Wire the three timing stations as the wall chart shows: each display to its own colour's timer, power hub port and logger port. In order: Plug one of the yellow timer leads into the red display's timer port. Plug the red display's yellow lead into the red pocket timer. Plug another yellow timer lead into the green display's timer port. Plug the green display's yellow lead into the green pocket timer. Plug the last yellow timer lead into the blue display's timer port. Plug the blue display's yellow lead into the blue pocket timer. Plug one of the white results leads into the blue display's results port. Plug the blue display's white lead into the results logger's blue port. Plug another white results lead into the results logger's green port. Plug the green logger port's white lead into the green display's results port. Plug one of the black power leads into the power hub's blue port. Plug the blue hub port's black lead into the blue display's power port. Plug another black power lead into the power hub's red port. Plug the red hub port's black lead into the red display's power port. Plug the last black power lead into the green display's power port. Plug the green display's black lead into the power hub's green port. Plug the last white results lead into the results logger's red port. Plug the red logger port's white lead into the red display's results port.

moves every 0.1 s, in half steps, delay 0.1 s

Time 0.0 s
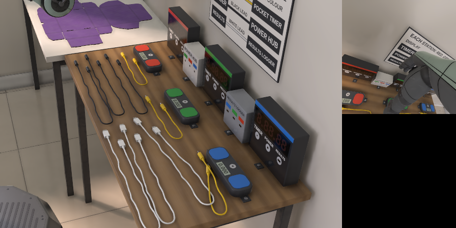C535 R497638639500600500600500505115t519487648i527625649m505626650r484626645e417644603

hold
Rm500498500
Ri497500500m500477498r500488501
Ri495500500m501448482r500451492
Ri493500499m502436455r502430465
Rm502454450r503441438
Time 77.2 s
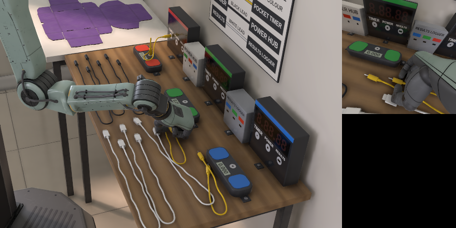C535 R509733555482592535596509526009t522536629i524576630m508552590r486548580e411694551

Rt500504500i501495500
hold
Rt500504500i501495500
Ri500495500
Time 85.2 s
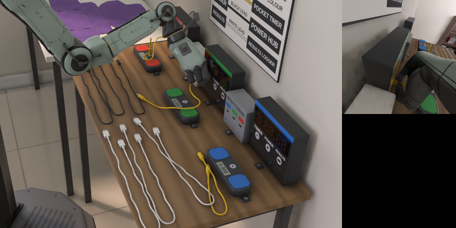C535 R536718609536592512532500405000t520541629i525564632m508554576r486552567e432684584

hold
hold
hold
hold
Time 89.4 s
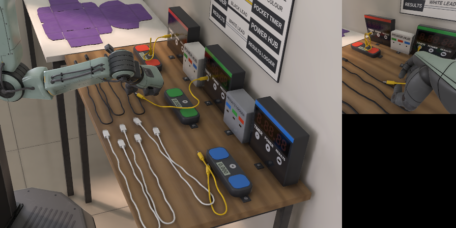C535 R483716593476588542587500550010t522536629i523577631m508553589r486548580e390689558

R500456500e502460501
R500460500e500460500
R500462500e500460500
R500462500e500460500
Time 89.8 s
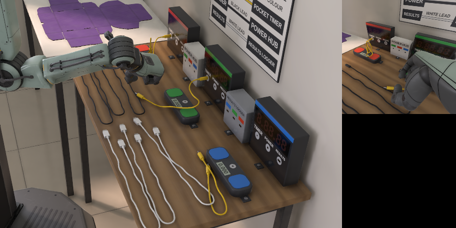C535 R483706593476588542587500550010t522536629i523577631m508553589r486548580e390679558

R500462500e500460500
R500460500e500460500
R498460499e500460500
R500462500e500460500
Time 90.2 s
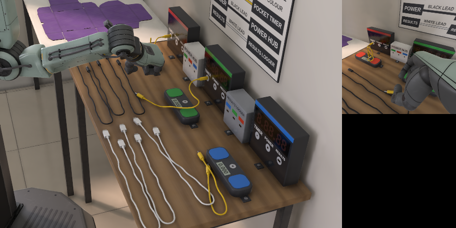C535 R483697593476588542587500550010t522536629i523577631m508553589r486548580e390671558

R500462500e500460500
R500468500e498460499
R500480500e497468501
hold
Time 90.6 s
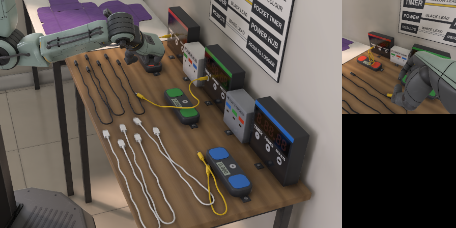C535 R483690593476588542587500550010t522536629i523577631m508553589r486548580e389662558

hold
hold
hold
hold
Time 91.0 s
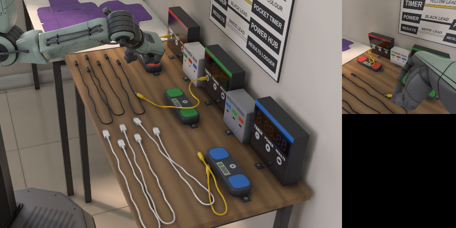C535 R483689593476588542587500550010t522536629i523577631m508553589r486548580e389662558

B500500495
B500500483
B500500468
B500500456
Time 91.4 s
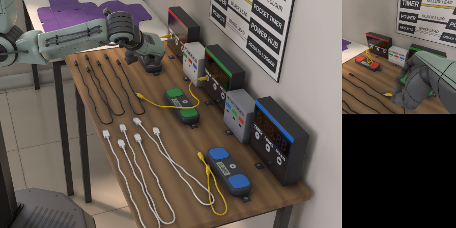C535 R484689587478588543589500546010t522536629i523577631m508553589r486548580e389662557

R500498496 B500500450
B500500449
R500500500 B500500452
B499500461
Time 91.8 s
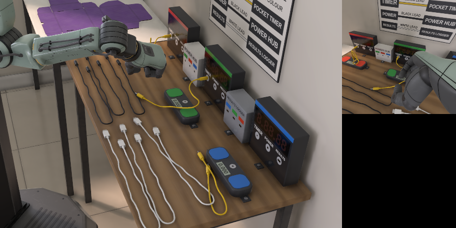C535 R487689569485588546595500531010t522536629i523577631m508553589r486548580e388662555

B499500474
B499500488
R501500503
R501500503
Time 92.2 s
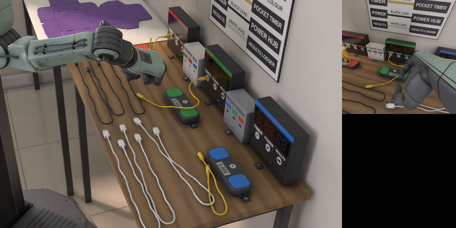C535 R487689564487588547596500527010t522536629i523577631m508553589r486548580e388662554

hold
hold
hold
R502504505498488499500t500502500i500498500
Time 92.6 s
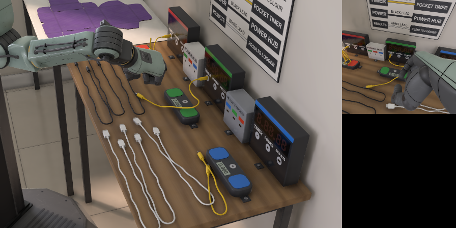C535 R487689564487588546596500528009t522536629i523577631m508553589r486548580e388662554

R506512513498476499500t500502499i500497499m500500499r500500499
R509520521497460497500t500500499i500499500m500500501r501500500
R514526526495444496500t500501499i500497499m500500499r501500500
R514530531496434494500t500500501i500501500m500500501r500500501
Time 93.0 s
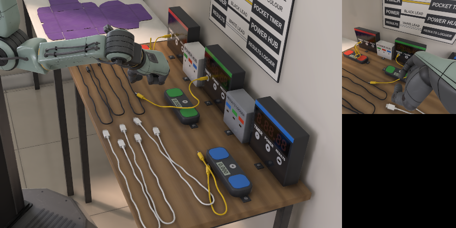C535 R488694568476589538584499554007t522537628i524575630m508552589r487548579e398662551

R515532533496430492500
R515532535496430492500i500501500
R512532537496430492500
R512532537499430491500
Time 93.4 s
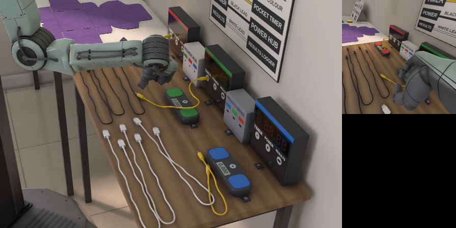C535 R490701575465592519543497590007t522537629i524575630m508552590r487548580e417658549

R512532537501430492500
R511532534501430492500
R511532534502430490500
R510532536504430491500
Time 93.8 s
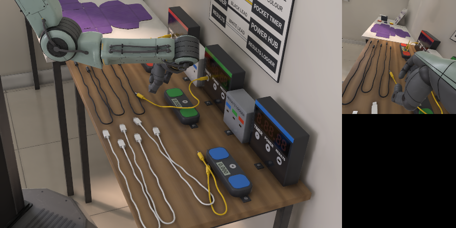C535 R493709582466594501489495599007t522537629i524575630m508552590r487548580e435651553

R508530535504430491500
R504526534504430491500
R503524533505430491500
R501522532505432491500
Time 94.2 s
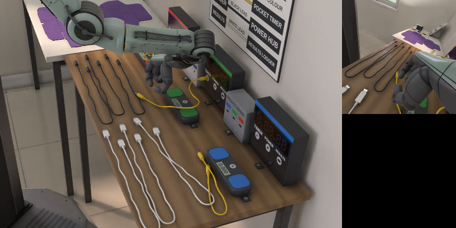C535 R494716589475596487438494579007t522537629i524575630m508552590r487548580e449642563

R497518531505432491500
R493514529507430492500
R494512528507430492500
R494514528509430493500
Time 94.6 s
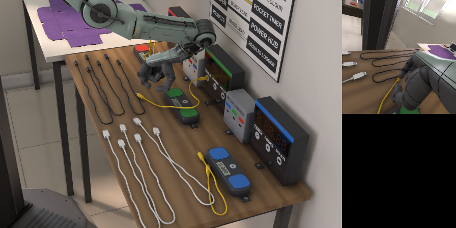C535 R494720595489598483406496535007t522537629i524575630m508552590r487548580e454636574

R492514527509430493500
R493514525510434495500
R493512523510440497500
R497508518507452498500
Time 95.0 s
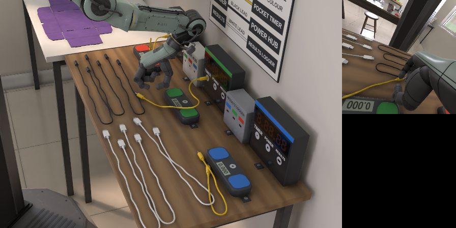C535 R493723601501599488401499484007t522537629i524575630m508552590r487548580e450637583

R498506512503468499500
R498504506502486501500
R499502502500496500500
hold
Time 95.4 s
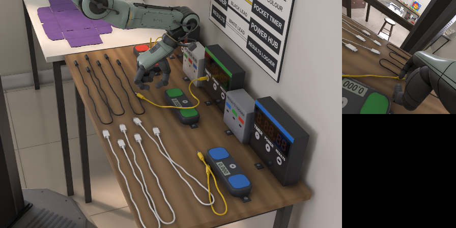C535 R493724603502599490405499469007t522537629i524575630m508552590r487548580e449637585

hold
R499500497500512500500
R500500496500526500500
R500502494500540500500
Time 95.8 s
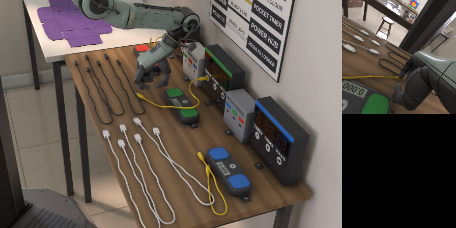C535 R493724603502599490402499479007t522537629i524575630m508552590r487548580e449637584

R498504493502552501500
R496506492502562501500
R498506493501566498500
R499504491500568500500
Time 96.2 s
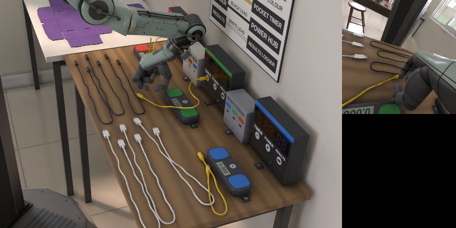C535 R492725601498599490403500524007t522537629i524575630m508552590r487548580e449640576

R497504490502568501500
R497506490503568499500
R497506490501568498500
R497506490500568500500
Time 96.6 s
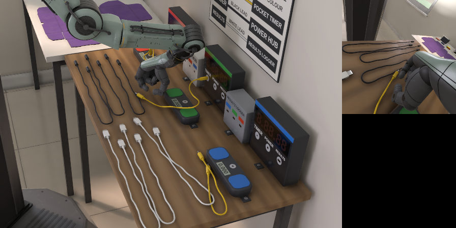C535 R492726599492599493433500574007t522537629i524575630m508552590r487548580e441647566

R496506492502568501500
R496506492503566499500
R495506490501566498500
R495506490501568498500
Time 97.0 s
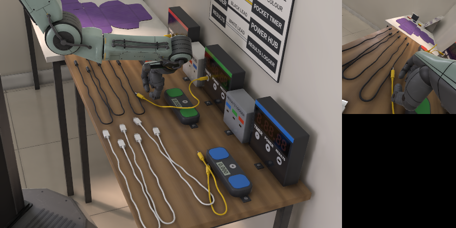C535 R491727598490599497472500596007t522537629i524575630m508552590r487548580e427655559

R496506492501568498500
R496506492500566500500
R495506490500568500500
R495506490499568497500
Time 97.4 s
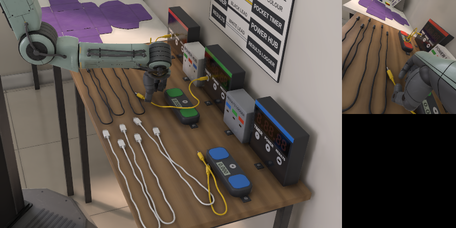C535 R490728596489599503524500597007t522537629i524575630m508552590r487548580e409660555

R495506492499566497500
R496508494501558498500
R498514495501546498500
R499522497499526497500
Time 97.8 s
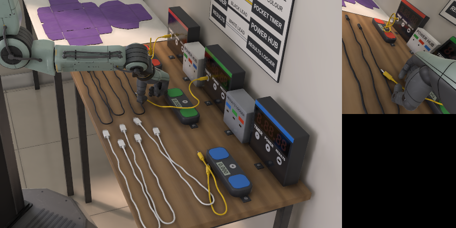C535 R490730595492599507564500577007t522537629i524575630m508552590r487548580e394662554

R498528499498510499500t500502499i500499500
R498518499t500505499i500495500
Rt500505500
R500504500i501496500
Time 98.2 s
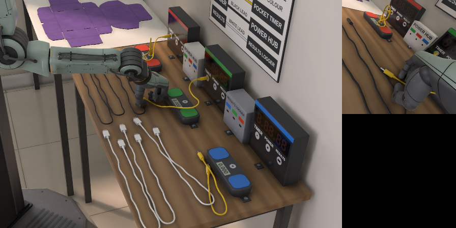C535 R489733595492599507567500574002t522541629i524571630m508552590r487548580e393662554

Ri501496500
R500504500t500502500i501496500
Rt500503500i500496500
Rt500503500i500496500
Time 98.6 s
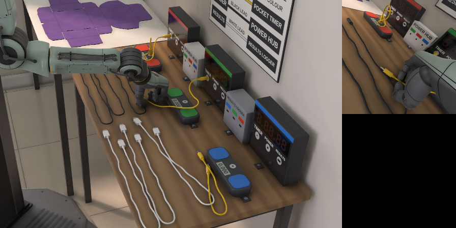C535 R489733595492599507567500574000t523543628i525567630m508552590r487548580e393662554

Rt500504500i500496500
Rt500504500i501496500
Rt500504500i501496500
Rt500501500i501496499
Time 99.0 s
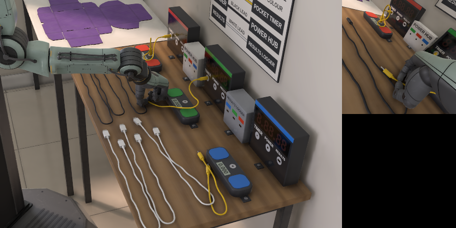C535 R489733595492599507567500574000t523545629i526564631m508552590r487548580e393662554

Rt499500500i499500500
Rt500506497i500495497m500500498r500500498
Rt501511494i502490494m500499496r500500496
Rt502515492i503486492
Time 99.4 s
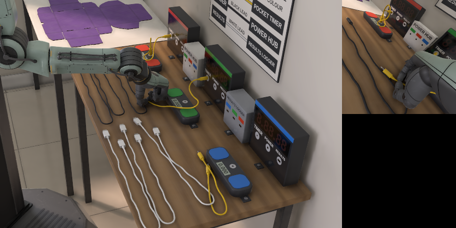C535 R489733595492599507567500574000t523546628i526562630m508552588r487548578e393662554

Rm500500496r500500496
R500500500t501514493m500500496r500500497
R500496500t502515493i502488493m500500496r500500497
R500486504m500500496r500501497
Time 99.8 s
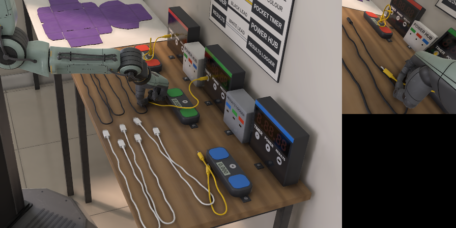C535 R489733595492599507567500574000t522547628i526561629m508552583r487548574e393662554

R502478507m500500496r500501497
R501472513t502513493i502489493m500500496r500501497
R502472522t501509496i501492496m500500496r500501497
R506482541t501507497i501494497m500501497r500501497
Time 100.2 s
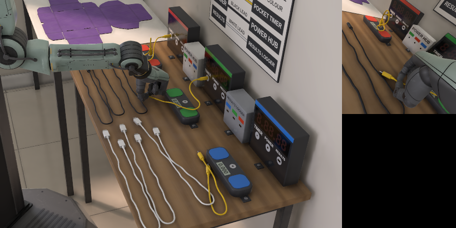C535 R490727598492599507567500574000t522547629i525561630m508552578r487550570e393662554

R509494557r500501498
R512506560m500502499r500501498
R509516555t501509495i501492495
R504524534t501511494i501491494
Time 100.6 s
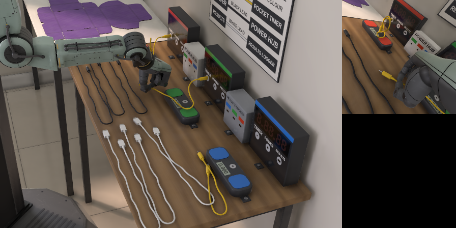C535 R492728610492599506567501574000t522547629i525561630m508554576r487551567e398662556

R501526513t501512494i502490494
R499518502t502513493i502488493
Rt501514492i499487492
Rt501511494i500491494r500501500
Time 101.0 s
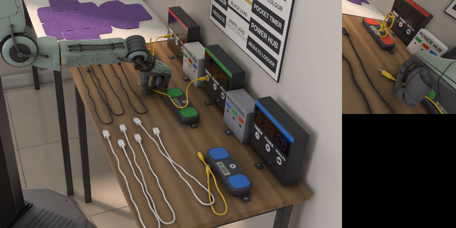C535 R492732612492599507567500574000t522547629i526561630m508554576r487551567e399662556

Rt501507496i501494496
hold
hold
Ri499493496
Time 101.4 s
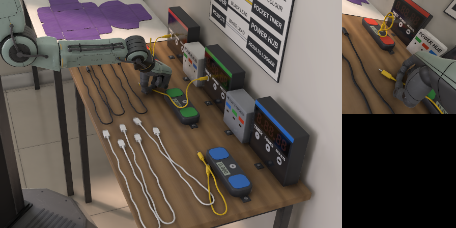C535 R492732612492599507567500574000t523547629i528561630m508554576r487552567e399662556

Rt500506497i499495497m500500501r500499501
Rt500500498i499503499m500499506r500498505
Rt500492500i498512500m500499506r500497508
Rt500490500i498514500m500499511r500499506
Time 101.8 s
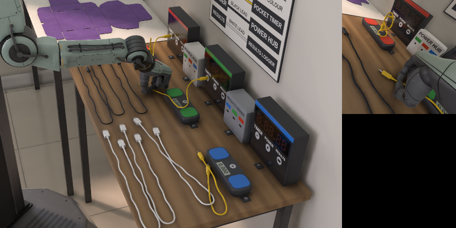C535 R492732612492599507567500574000t522545628i525566630m508553581r487550572e399662556

Rt501490501i498512500m500499509r500499507
Rt500495500i499505500m500499505r500499506
Rt500499500i500501500m500500502
Ri500499500
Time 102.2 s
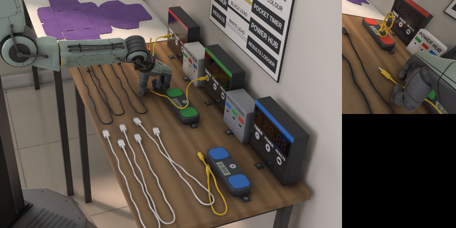C535 R492732612492599507567500574009t522536629i523577630m508552589r487548579e399662556

R500492500
R500476500
R494468498506502507500
R486470497517506517500
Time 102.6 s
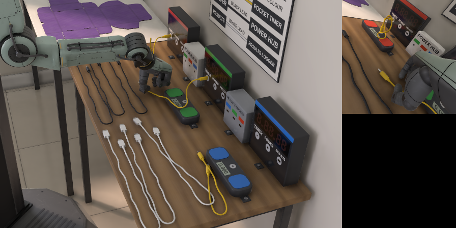C535 R492728612491599509568500574009t522537629i524576630m508552589r487548580e399662556

R480478497524506526500
R478486496529506530500
R480492497528506528500
R486496497521506523500
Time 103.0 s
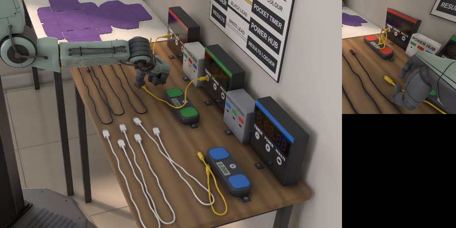C535 R486724612472591529571499570009t522537629i523576630m508552589r487548580e400662555

R492498499512504513500
hold
R498500499
hold
hold
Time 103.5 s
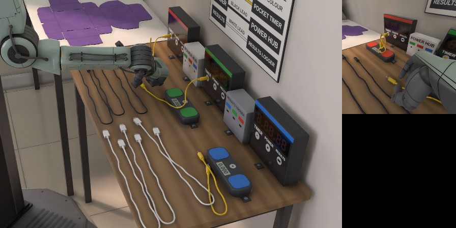C535 R485723612467588535573500569009t522537629i523576630m508552589r487548580e401661555

R498510510499504502500t500499500
R496520522499510502500
R495532530500516500500
R494538532500518500500
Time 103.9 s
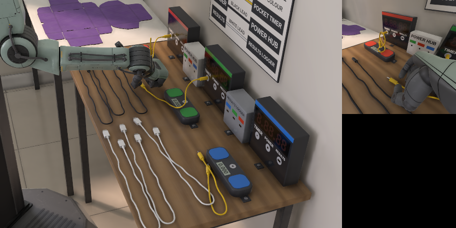C535 R484728617469588537577501564009t522536629i523576630m508552589r487548580e399662555

R494536521500512500500
R497530507
R500518500
hold
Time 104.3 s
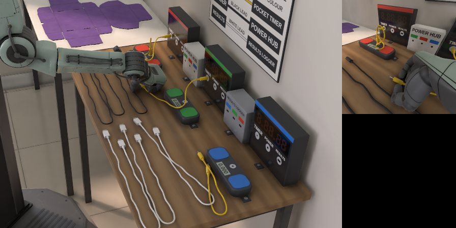C535 R484733619471588538580501560009t523536628i524576630m508552589r487548580e399662556

Rt499503501i500497501
Rt499505501i500496501
hold
Rt499503500i501495500
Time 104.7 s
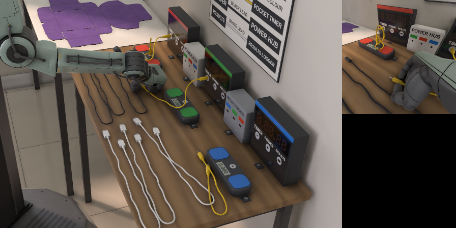C535 R484733619471588538580500559004t524539629i524573631m508552589r487548580e399662556

Ri501495500
Ri500495500
Rt498503500i500495500
Rt499500500i500499500
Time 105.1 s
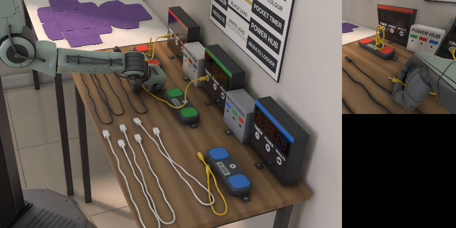C535 R484733619471588538580500559001t524540628i525568631m508552589r487548580e399662556

Rt499505498i501495498m500500498r500500497
Rt500509496i502491495m500500496r500500496
R497502501t500510496i502490495
R497494501t500510496m500500496r500500496
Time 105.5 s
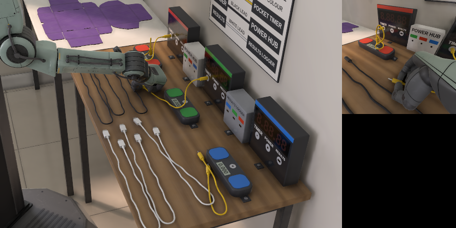C535 R484733620471588538580501559000t523542628i525566630m508552585r487548576e399662556

R498486499m500500496
R500476500t501507498i501494497m500500496r500500497
R500478500t500504499i500496498m500500496r500501497
Rm500500496r500501497
